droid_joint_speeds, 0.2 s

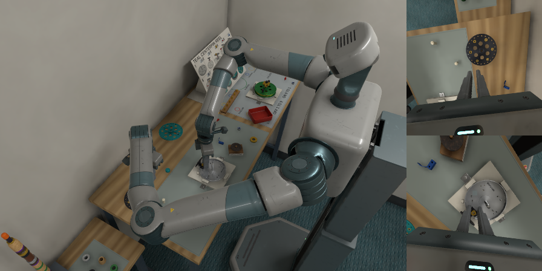R joints 89 9 -120 105 -100 61 -122, 492 15 36, 0 0 -100, -64 77 0, 20. L joints 67 39 -73 95 72 -93 -37, 631 237 108, 0 0 -100, 100 0 0, 13. Torso joints 835. Base. Camera 85 754 1139, 33 -59 -73, -87 -49 -1

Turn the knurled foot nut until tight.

[-0.08, 0.03, 0.10, -0.01, -0.03, 0.10, 0.51, 1.00, 0.00, 0.00, 0.00, 0.00, 0.00, 0.00, 0.00, 0.90, -0.001, 0.000, 0.000, 0.00]
